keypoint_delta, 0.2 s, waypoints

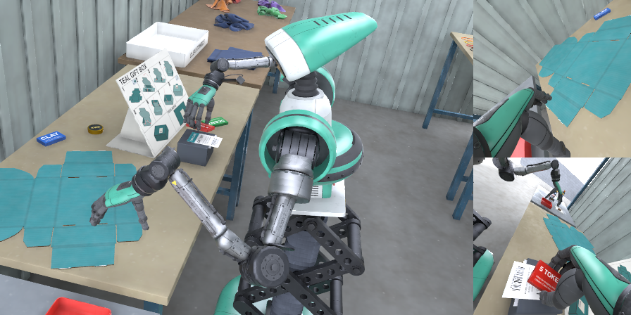R -32 755 1516, -1 99 -16, -49 -14 -86, 45, tips 15 13 124, 21 73 125, 4 73 125, -13 73 121, -28 90 109. L -191 754 937, 0 100 0, 99 0 -17, 96, tips 15 12 123, 21 -106 124, 4 -106 125, -13 -107 122, -28 -104 102. Base. Camera 1683, 6 50 86, 99 -12 0

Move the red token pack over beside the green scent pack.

R513509553492498495512504517t500515498i500492498m500497499r500498499l500500500 L500500500500500500500500500 B500500500
